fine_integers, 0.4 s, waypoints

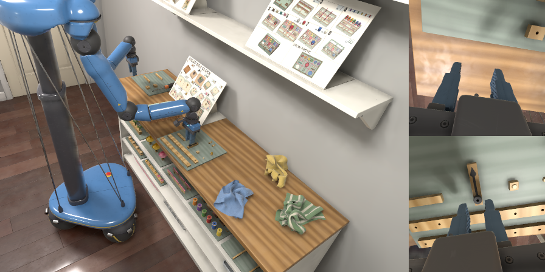R 532 -284 864, 0 0 -100, 34 -94 0, 24. L 337 472 904, 6 4 -100, 25 -97 -3, 44. Base. Camera 117 -1449 1862, 31 73 -61, 94 -32 10
53231,-28354,86388,-30918,-5460,71,2385,33658,47197,90427,-30788,-3955,-1005,4439,0,0,0

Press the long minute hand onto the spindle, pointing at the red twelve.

53238,-28553,85958,-30985,-5330,29,2385,33701,47238,90453,-30821,-3962,-785,4438,-28,-13,-4
